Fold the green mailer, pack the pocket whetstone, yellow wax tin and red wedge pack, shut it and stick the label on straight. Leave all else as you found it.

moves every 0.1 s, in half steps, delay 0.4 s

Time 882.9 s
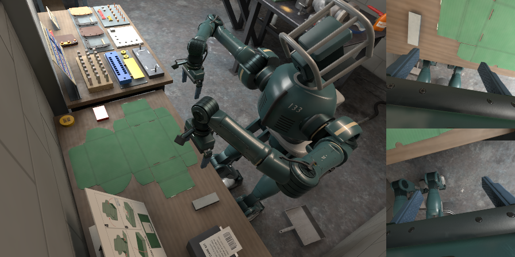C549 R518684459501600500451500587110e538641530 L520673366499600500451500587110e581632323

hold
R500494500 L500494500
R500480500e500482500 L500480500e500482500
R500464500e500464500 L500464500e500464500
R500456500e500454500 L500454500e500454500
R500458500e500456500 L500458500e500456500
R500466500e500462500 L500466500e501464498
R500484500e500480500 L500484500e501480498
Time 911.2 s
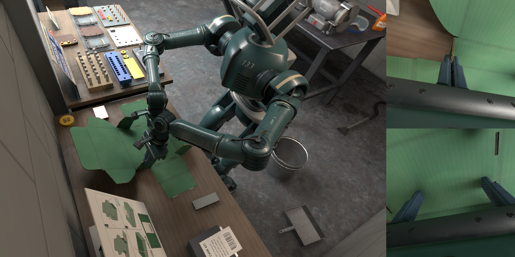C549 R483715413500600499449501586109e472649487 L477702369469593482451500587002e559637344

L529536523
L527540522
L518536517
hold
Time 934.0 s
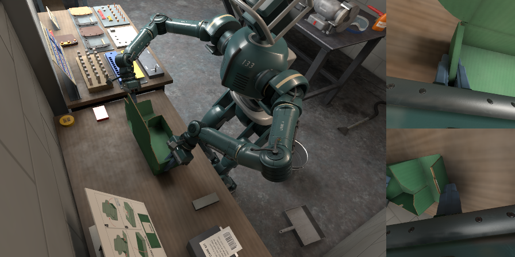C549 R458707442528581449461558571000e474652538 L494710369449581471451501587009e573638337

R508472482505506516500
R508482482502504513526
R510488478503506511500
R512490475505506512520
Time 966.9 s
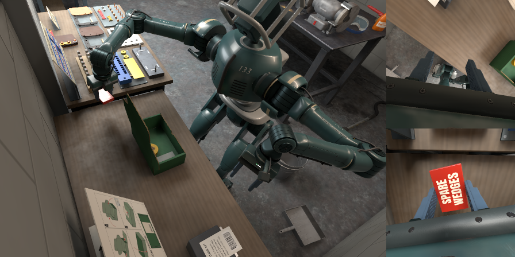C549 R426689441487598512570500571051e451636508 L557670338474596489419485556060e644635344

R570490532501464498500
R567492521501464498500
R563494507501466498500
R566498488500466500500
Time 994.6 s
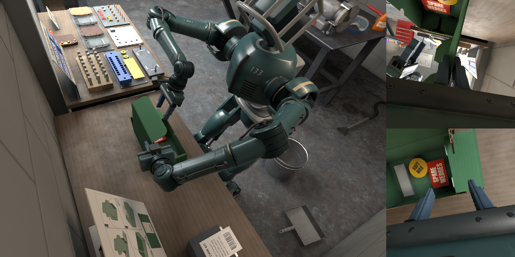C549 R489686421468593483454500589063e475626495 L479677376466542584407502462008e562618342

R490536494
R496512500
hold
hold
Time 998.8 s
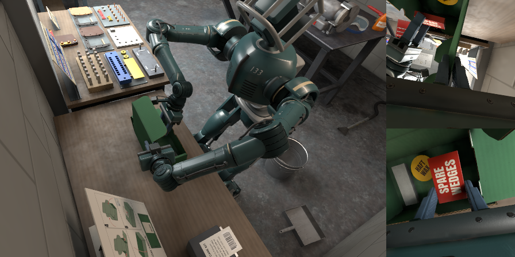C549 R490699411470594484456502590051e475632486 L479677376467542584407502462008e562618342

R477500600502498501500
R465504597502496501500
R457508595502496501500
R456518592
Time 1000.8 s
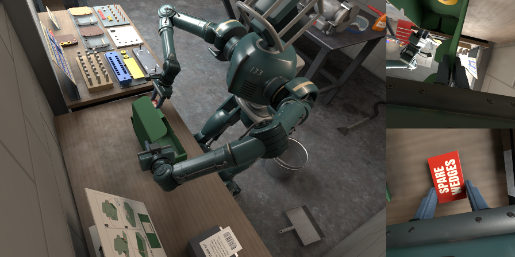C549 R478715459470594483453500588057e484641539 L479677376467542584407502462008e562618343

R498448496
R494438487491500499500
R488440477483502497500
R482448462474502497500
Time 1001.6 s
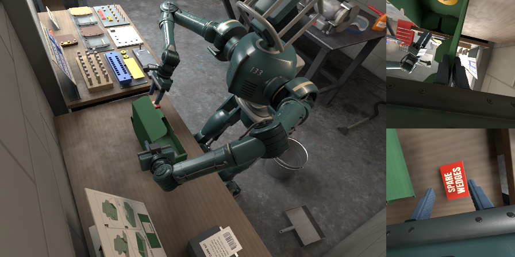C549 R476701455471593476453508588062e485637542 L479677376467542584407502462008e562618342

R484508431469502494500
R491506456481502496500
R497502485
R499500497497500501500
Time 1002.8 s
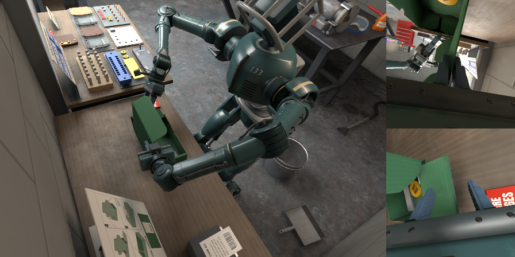C549 R471699432474578443458544579062e483641538 L479677376467542584407502462008e562618342

R519502463509500505500
R518504464509500505500
R511508472514500508500
R504512481519500511494
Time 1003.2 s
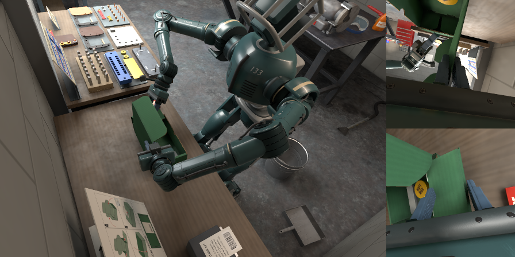C549 R474699425468576444457542580059e479643530 L479677376467542584407502462008e562618343

R499516490523500516500
R496520495526502519488
R491524499526502519500
R488528497521500516490
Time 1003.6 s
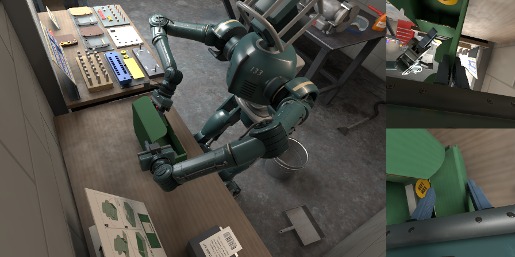C549 R478701418464580452455530584059e475643517 L479677376467542584407502463008e562618342

R485526503515500513490
R484520504508500509490
R481514505503500506490
R481508505499500506484
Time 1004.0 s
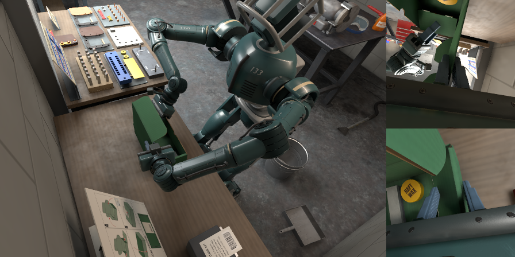C549 R476705418452582468453508588041e474641504 L479677376467542584407501462008e562618342

R483502506507500511500
R485498505516500516500
R487498506526500519500
R492496507528502519500
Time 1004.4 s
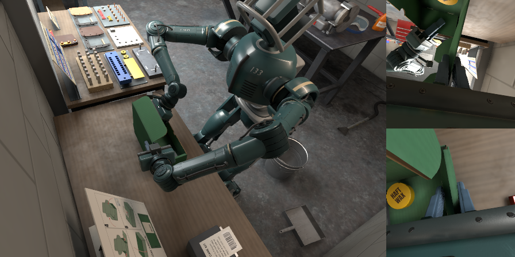C549 R473708418447580472453500588026e474642500 L479677376466542584407501462008e562618342

R495498504521502512494
R497498501 L502500504
L506500506
L508500507
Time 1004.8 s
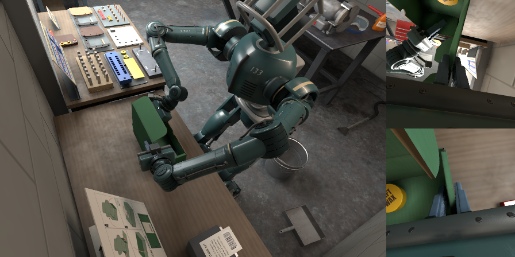C549 R470708420439577479453487587017e474641496 L478677376466543584408501462008e562618342

hold
hold
hold
R497500501505502503510
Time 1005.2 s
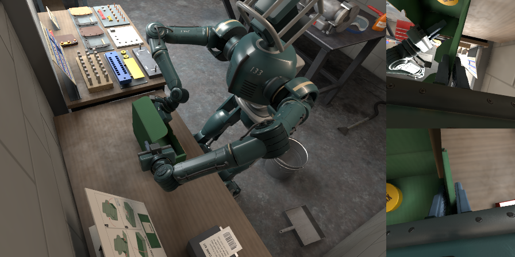C549 R470708420436575484453479586018e474641493 L479677376466542584408500462009e562618342

R497500501505502503506
hold
hold
R497500498
R493502496500500500500
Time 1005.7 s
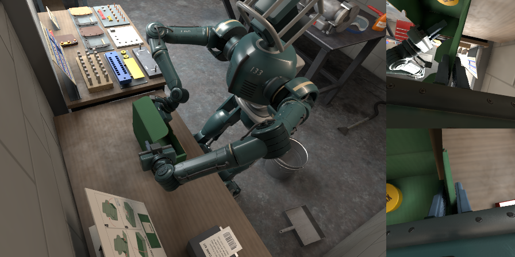C549 R470708420436575484453478586023e474641492 L479677376466542584407501462009e563617342

R491504492499498502500
R488504493
R490502494502500501500
hold
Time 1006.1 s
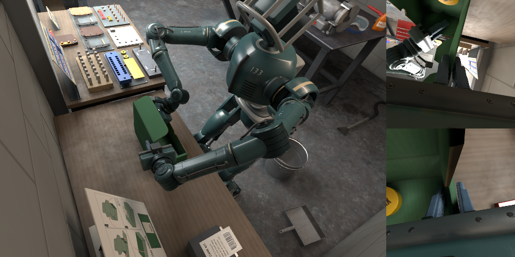C549 R470708420435575486454476586024e474640491 L479677377467542584407502462008e562617342

hold
R498500499500500500488
hold
hold
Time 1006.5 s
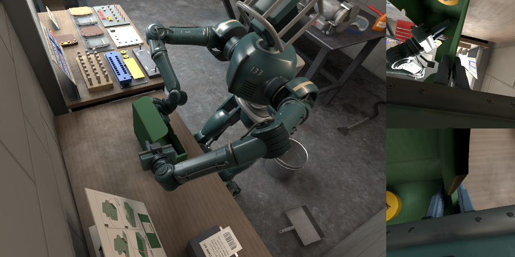C549 R468709419435574485454476585024e474641491 L479677376466543584408502462008e562617342

hold
hold
hold
R500502500503502502490
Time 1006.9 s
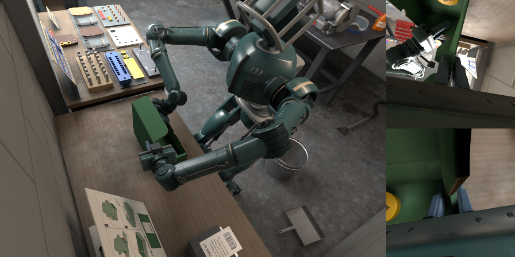C549 R467709419434574485454476585021e474641491 L479677376466543584408501462008e563617342

hold
R498502499503502502500
hold
hold
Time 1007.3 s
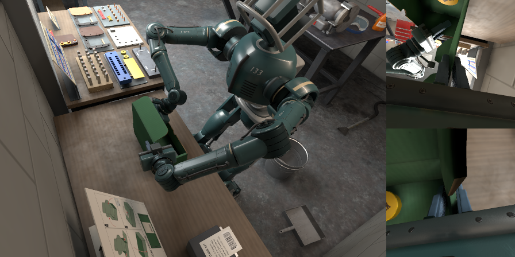C549 R467709418435574484453477585019e474641492 L479677376466543584408501462008e563617342

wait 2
R497510501505502503508 L501500505503502499506
R497518501
R497528501
R500536500
R502538501503502499506 L501500505
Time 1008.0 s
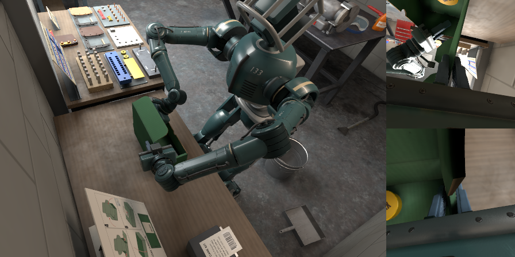C549 R467709418436575483452478585019e474641492 L479677376466543584408501462008e563617342

R502542501 L501500505
R500540500
R500536500501500503506
hold
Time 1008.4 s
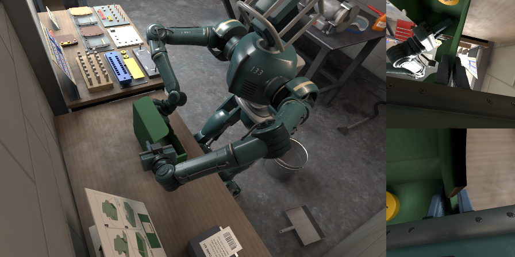C549 R467710418434574484453477585022e474642491 L480677376466542584408501462009e563618342

R498534499501500505500
hold
L498500503
R498534499501500505510
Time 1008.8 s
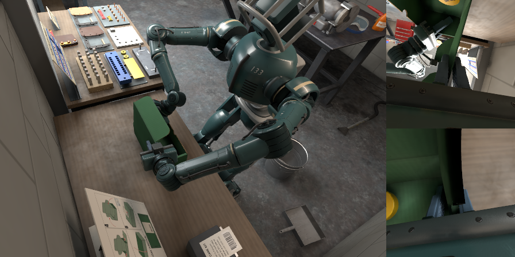C549 R467711418436575485453477585022e474642491 L480677376465542584408501462009e563617342

R498534499501500505508
R498530499
R498518499
R500504500498504508500
R502492501496504507500
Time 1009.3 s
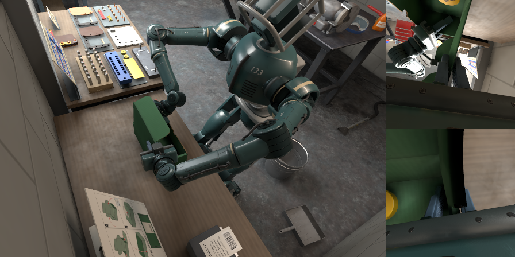C549 R468712418437576485452477585031e474642491 L480677376466542584408501462009e563617342

R504482500493502505500
R509478501483502497500
R511482502474502485500
R512490503473500480500
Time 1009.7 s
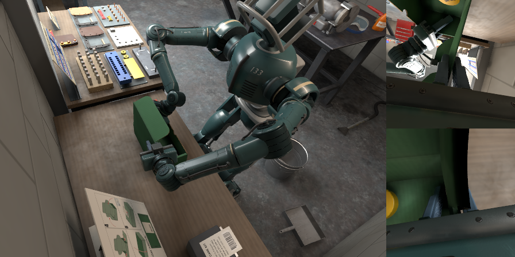C549 R468712418438577485451477584030e474642491 L480677376466542584408501462009e563617342

R511494504475500479500
R503498511485500487500
R495500518 L500500500500500500500
R493502512
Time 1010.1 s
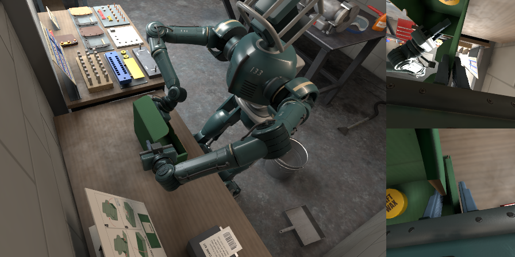C549 R470708419441577478452489587030e474641496 L480677377466542585407502462009e563618342

R497500505
R507496492
R517490487501500498500
R532466500505500496500
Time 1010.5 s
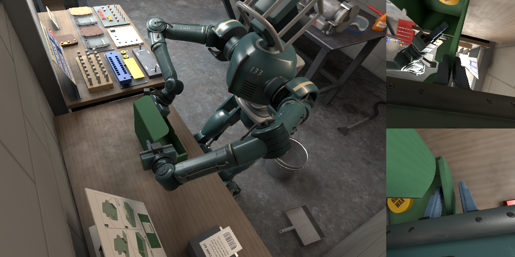C549 R470707421449580468452504587030e474642506 L480677377467542585407502463009e563617342

R547440522508500493503e501456503
R548432541510500490500
R535442555511500488512
R508466578511500485500
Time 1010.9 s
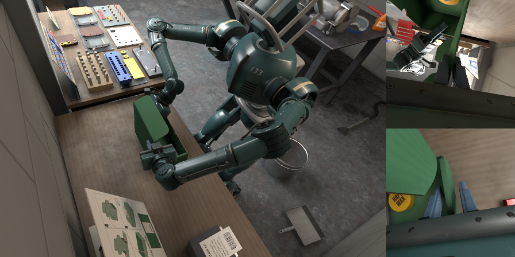C549 R472706420449580468452504587030e474641505 L480677377467542584407502463009e563617342

R482490596512500484517
R473512595509502484500 L500500500
R477524579508502486519
R482534563507500488500
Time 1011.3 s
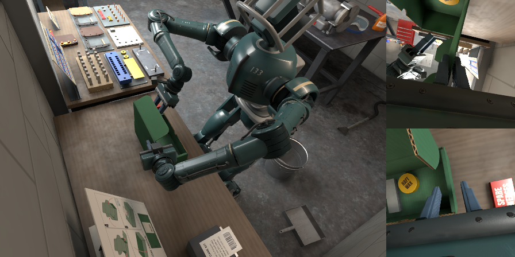C549 R481693428454585474452501587042e474632509 L480677377467542584407502463009e563617342

R484540548505500491519
R487542543506500494500
R489540540506500494500
R492526526
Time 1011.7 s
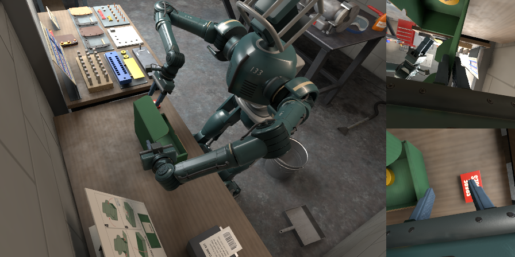C549 R477693444463590479452500588063e479633530 L480677377467542584407502463009e563617342

R497510510
hold
hold
R501514498501500498496
